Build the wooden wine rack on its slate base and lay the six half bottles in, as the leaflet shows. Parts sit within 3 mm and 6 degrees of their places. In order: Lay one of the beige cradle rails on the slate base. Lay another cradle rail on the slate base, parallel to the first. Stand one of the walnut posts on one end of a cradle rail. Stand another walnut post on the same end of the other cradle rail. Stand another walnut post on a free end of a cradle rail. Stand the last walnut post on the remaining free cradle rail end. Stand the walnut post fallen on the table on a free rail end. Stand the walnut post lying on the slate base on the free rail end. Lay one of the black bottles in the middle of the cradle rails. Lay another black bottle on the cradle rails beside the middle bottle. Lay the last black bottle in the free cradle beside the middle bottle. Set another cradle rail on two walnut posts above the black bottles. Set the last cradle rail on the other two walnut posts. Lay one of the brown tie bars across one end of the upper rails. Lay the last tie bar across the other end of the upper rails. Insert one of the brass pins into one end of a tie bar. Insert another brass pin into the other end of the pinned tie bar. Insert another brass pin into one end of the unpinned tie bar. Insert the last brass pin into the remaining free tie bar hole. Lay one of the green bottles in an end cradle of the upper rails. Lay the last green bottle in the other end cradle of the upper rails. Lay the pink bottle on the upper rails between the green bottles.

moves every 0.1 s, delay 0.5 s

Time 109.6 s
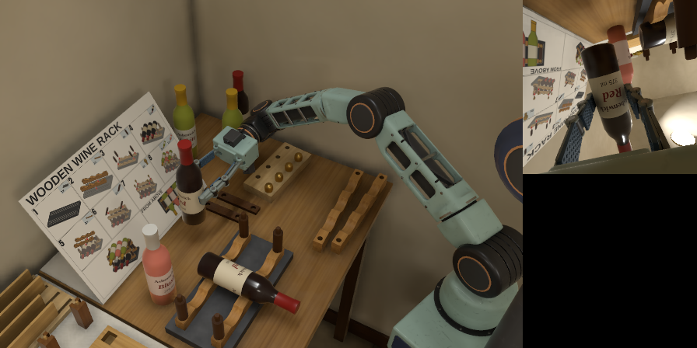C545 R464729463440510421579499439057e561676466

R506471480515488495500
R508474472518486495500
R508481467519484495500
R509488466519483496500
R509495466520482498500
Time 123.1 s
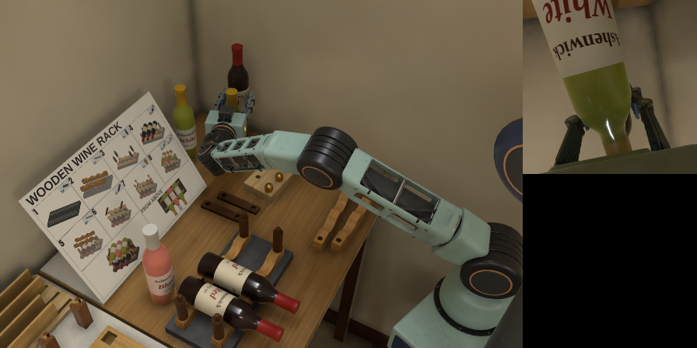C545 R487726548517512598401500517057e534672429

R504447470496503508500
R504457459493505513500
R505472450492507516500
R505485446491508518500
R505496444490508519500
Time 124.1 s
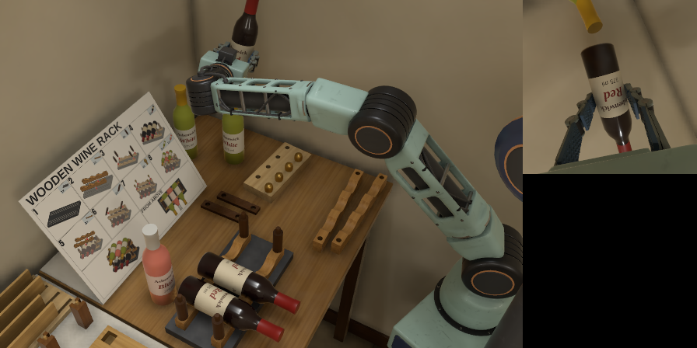C545 R490680520521533592408476530057e554640415

R505509450489514519500
R504509451489514518500
R504509450489515518500
R504510450488516517500
R504514451488516516500
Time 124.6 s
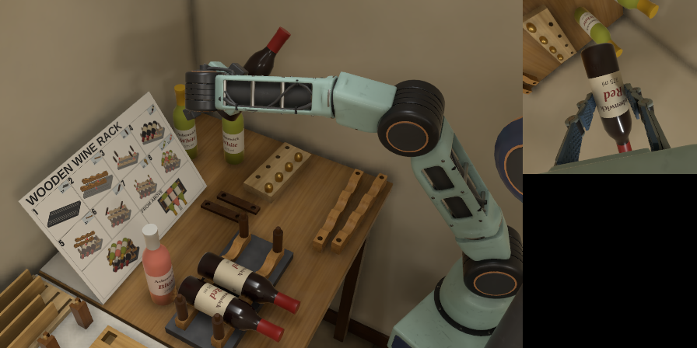C545 R493684488522562575433454558057e562633409

R504517454489517515500
R503522455489518515500
R503526458488517514500
R503533462488517514500
R502538467488518513500
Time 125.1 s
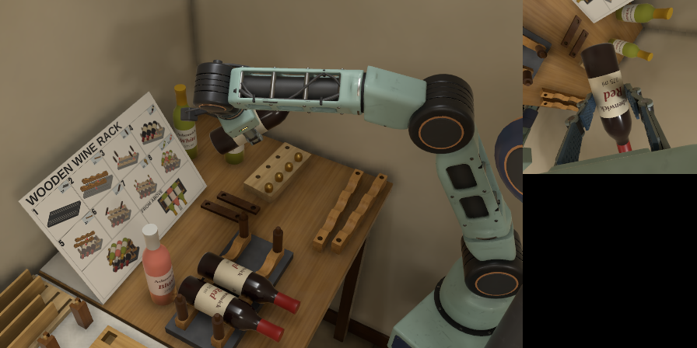C545 R496689464516581556465452580057e571628404

R502544473488518512500
R501548480488517511500
R501551487489517510500
R501551494490516509500
R501548497491514507500
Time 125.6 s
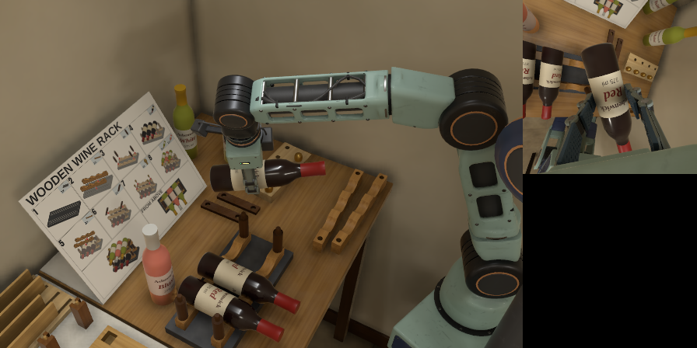C545 R498706440505595530510470595057e579624402

R500540500492511505500
R500526500495507503500
R501516500497504502500
R501505499
R500500500
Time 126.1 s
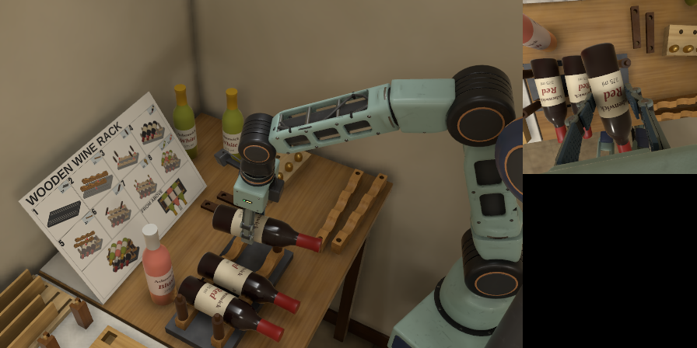C545 R498735433493599510543494590057e579624405

hold
hold
R500501500
R500504500499499499500
R500507500
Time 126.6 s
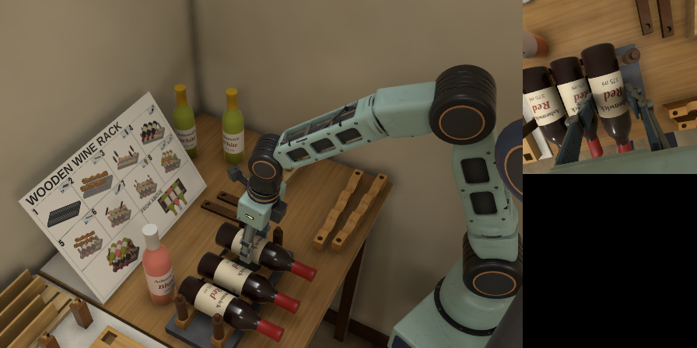C545 R498744433490599506550500587057e575626407

R500507501
R501507500
R500506500
R500504499
R501503499
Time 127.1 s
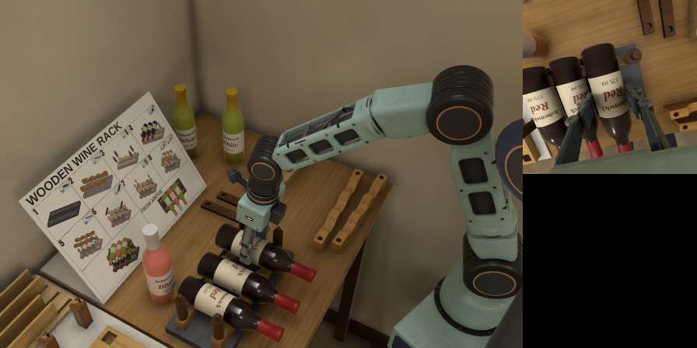C545 R498746433491599505549500587057e574627408

R501502500
R500501500
hold
hold
R500498500500500500500
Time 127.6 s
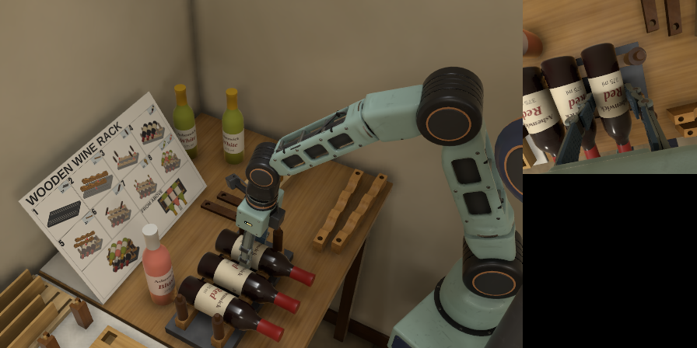C545 R498750433491599505549500587057e571628408

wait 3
R500500500500500500510
R500500500500500500505
hold
hold
R500499499
R501494499
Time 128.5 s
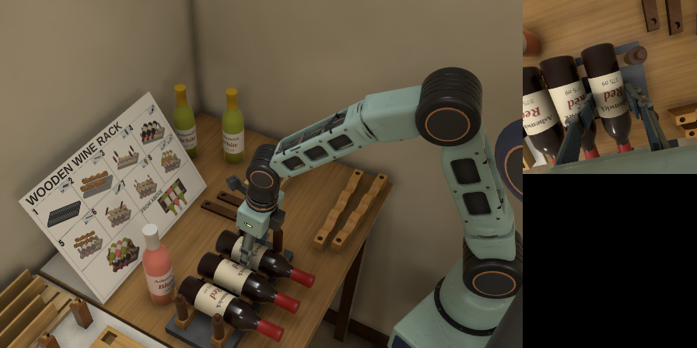C545 R498750433491599505549500587057e571628408

R501488499
R501482500
R502476501500498500500
R504469503500493499500
R509466508501488498500
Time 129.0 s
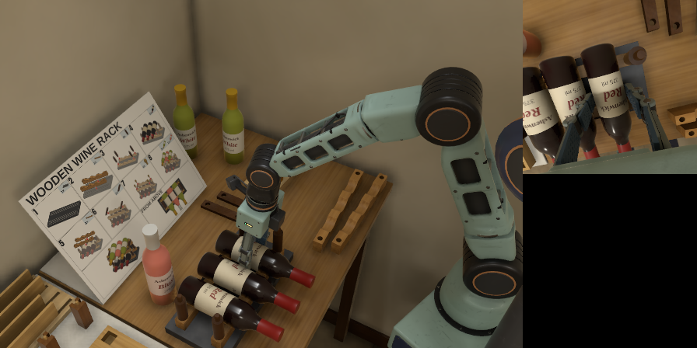C545 R498749433491599505549500587062e572627408

R519470516502483497500
R527478523501480497500
R533489529501477497500
R535498532501475496500
R535505532501474496500
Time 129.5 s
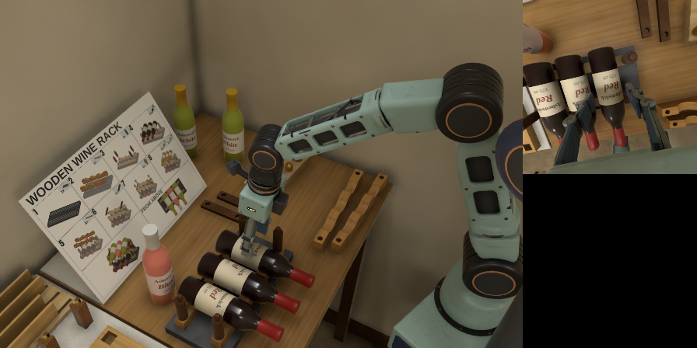C545 R500735435491600505540499592062e580624407

R533509531501474497500
R533511530501474497500
R532512529501474497500
R532514529500473497500
R532514530500473497500
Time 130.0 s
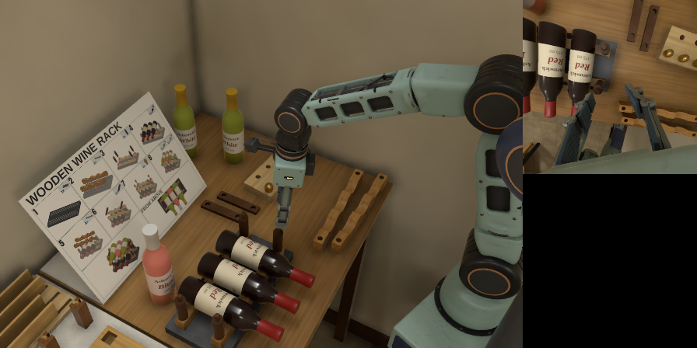C545 R517730450495600504497496600062e590622408

R533513530500474497500
R534514530500474498500
R535515532499475499500
R533517531499477499500
R529519528500481499500
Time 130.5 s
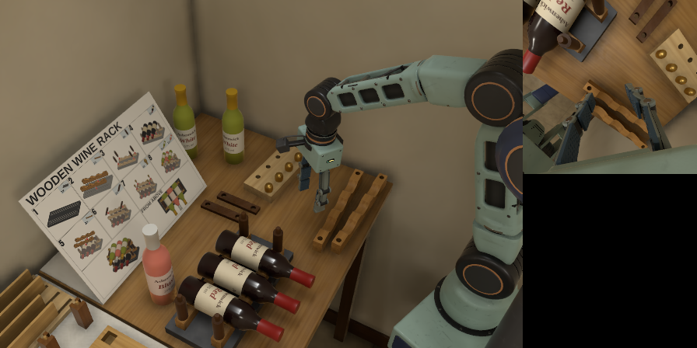C545 R535737467498600502449497586062e591622413

R522518520500486499500
R513516512500490499500
R505511505500495499500
R502505501
R500501500501500500500
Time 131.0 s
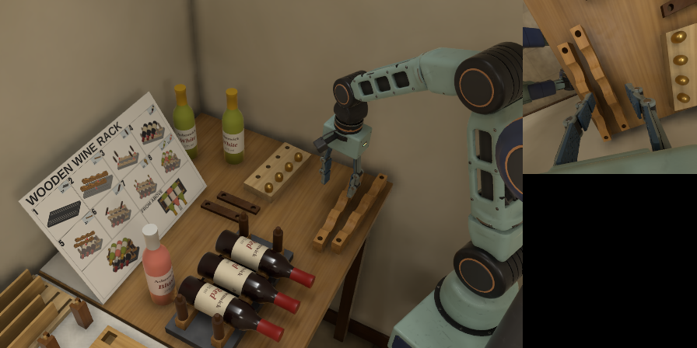C545 R553746484499600499417500556062e591624423

hold
hold
hold
R500500500500500500474
hold
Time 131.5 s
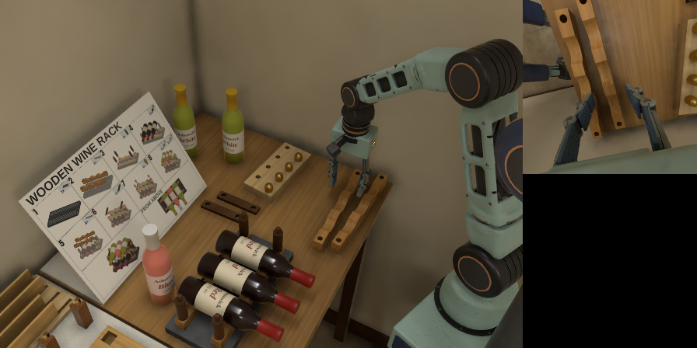C545 R557751487500600499412501548062e590626427

hold
hold
hold
hold
hold
R501504500
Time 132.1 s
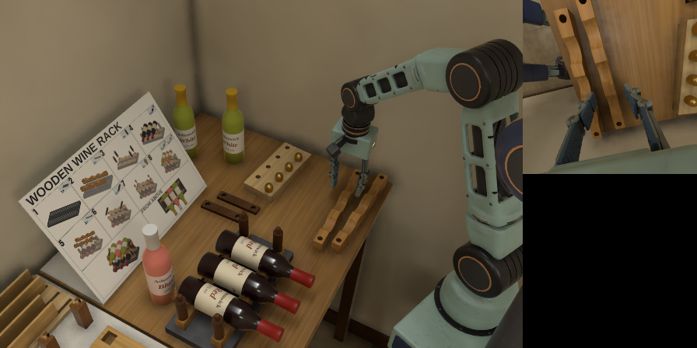C545 R556751487500600499412500548043e590626427

R501510500
R501517500
R501521500
R501519500
R500513500
R500507500
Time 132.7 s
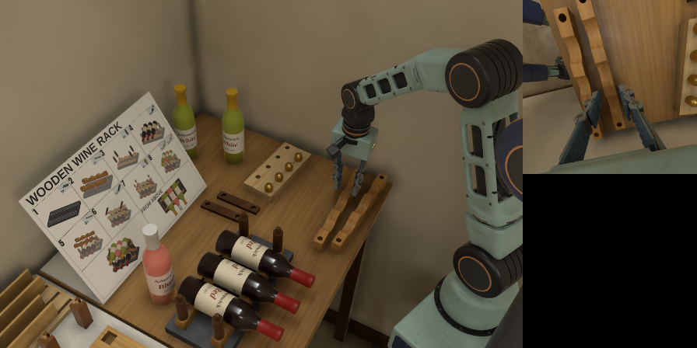C545 R557754487500600499412500548036e589627428

hold
hold
hold
hold
hold
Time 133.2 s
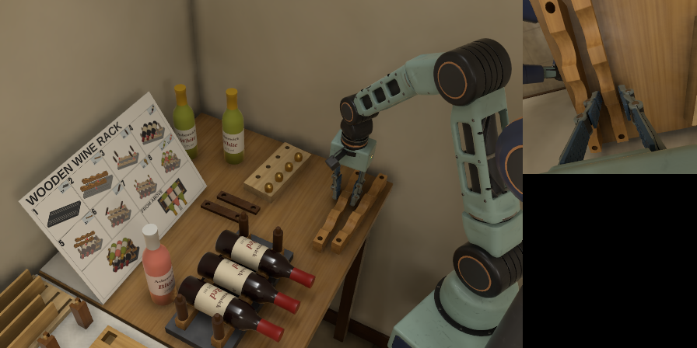C545 R557761487500600499412501548036e587629433

hold
hold
R500500500500500500478
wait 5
R500498500
R500493500
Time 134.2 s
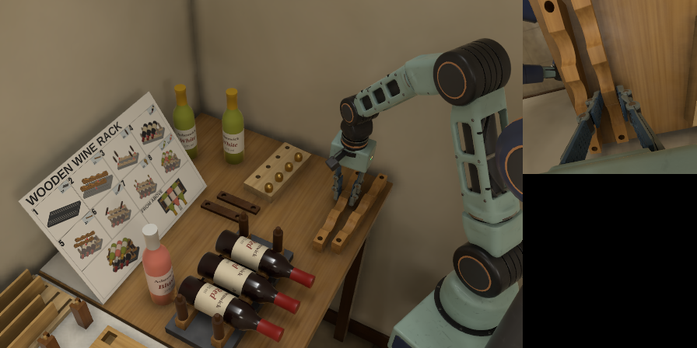C545 R557761487500600499412500548024e587629432

R499485499
R495475495
R489467488
R480461477
R473462468500501500500
R468464463
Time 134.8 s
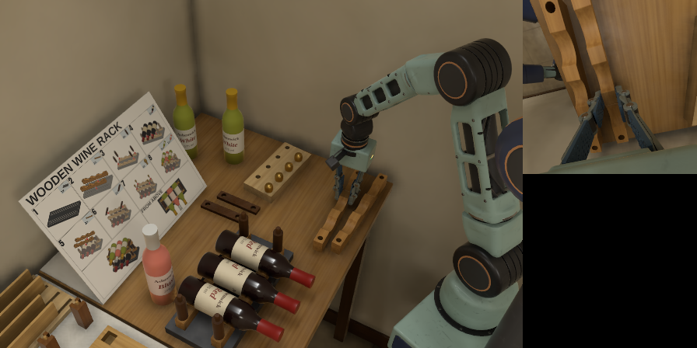C545 R557759487500600499412500548023e588628431

R466468461
R464470459
R462471458
R463473458
R463474458499501501500
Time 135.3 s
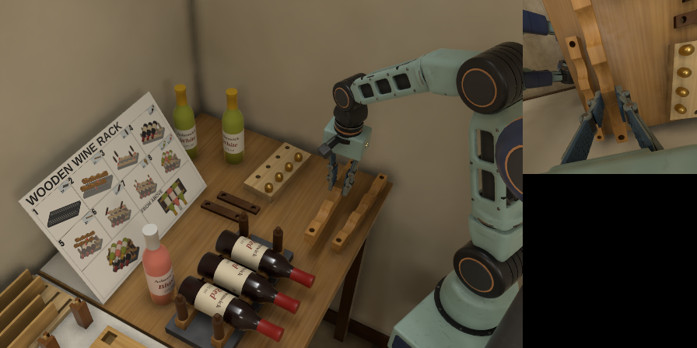C545 R547740475500600500413500549023e593622416

R463475458
R462477457
R461481456
R462489458
R467501463
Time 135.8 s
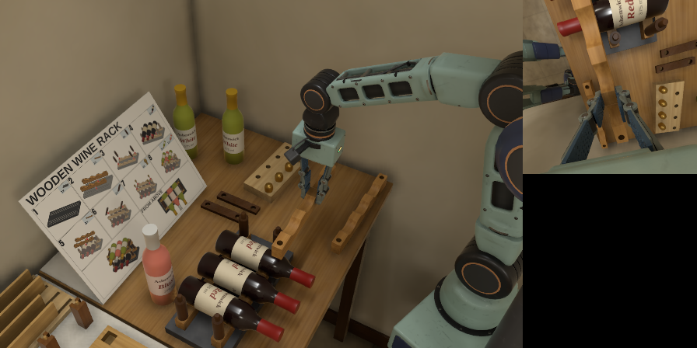C545 R527724452501600500413500549023e595620407

R474513471
R482524480
R490528489
R496522495
R499513499500501501500
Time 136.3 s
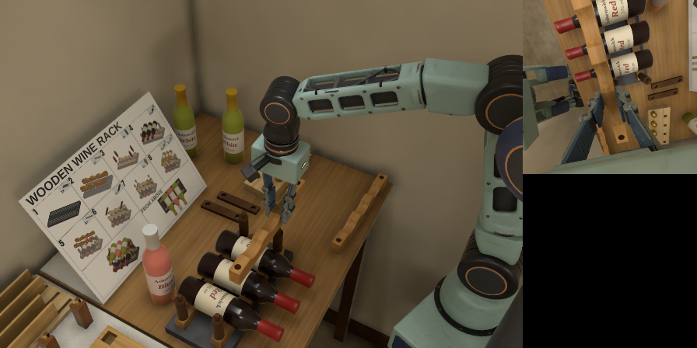C545 R507715429500600500413500550023e588622407

hold
R501501501500500500500
hold
hold
R500501500
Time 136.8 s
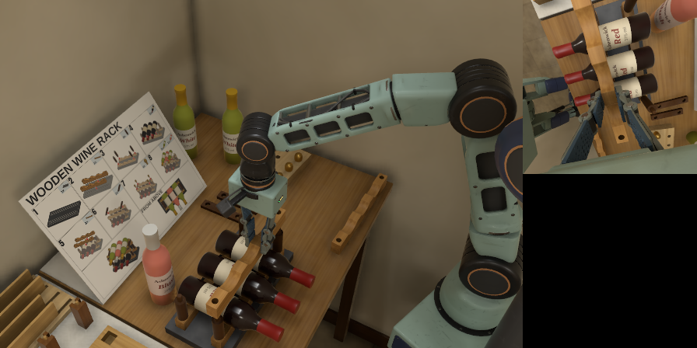C545 R500726421500600500413500550023e581624408

R500503501
R500504501e497501498
R501505501499500500500e497501498
R501508500
R500510501
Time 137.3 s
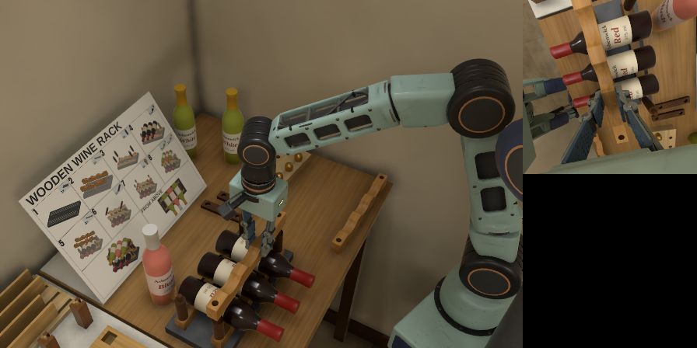C545 R500727421500600500414500550023e581624408

R500509500
R500506500
R500504500
R500503500
hold
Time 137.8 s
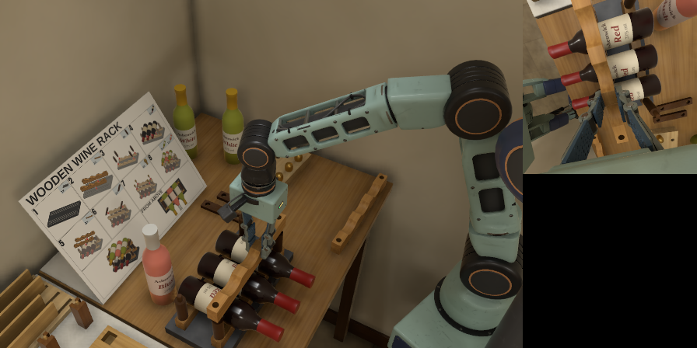C545 R500731422500600499414500550023e579625408

hold
R500501500500500500512
hold
hold
hold
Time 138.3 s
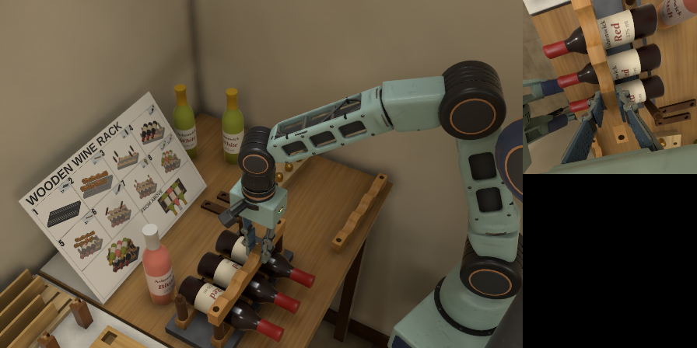C545 R500734422500600499414500550023e578625409

R500499500
R500494500
R500488500
R501481500
R503476502
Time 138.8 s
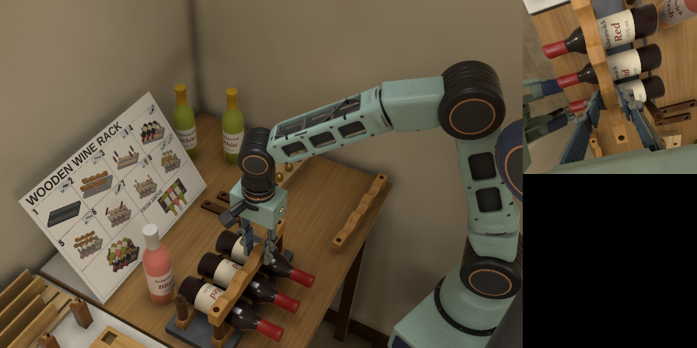C545 R500734422500600499413501550036e578625409

R511476509
R521479519
R533488529500501500500
R542498536
R546505540500501499500
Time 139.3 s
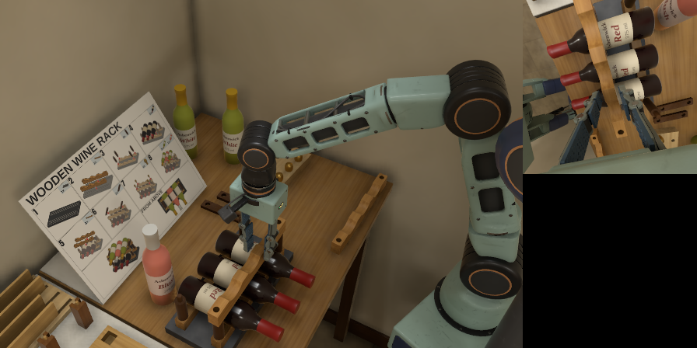C545 R501728422500600499413500550036e582624407

R547510541500501499500
R547513541
R547514541501501499500
R546514540501501499500
R547515541
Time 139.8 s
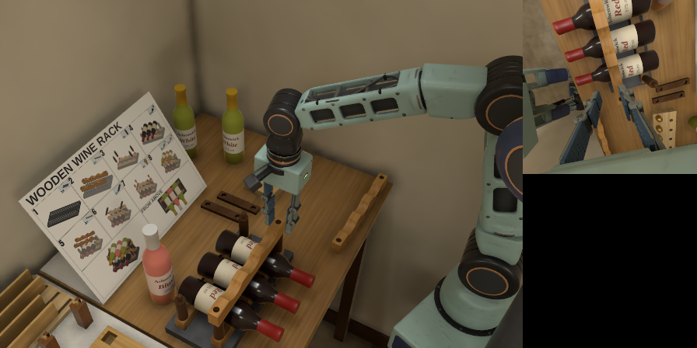C545 R517721436499600499414500551036e595620405

R546516540501502500500
R545519539
R543523538
R541526536500501499500
R533529529
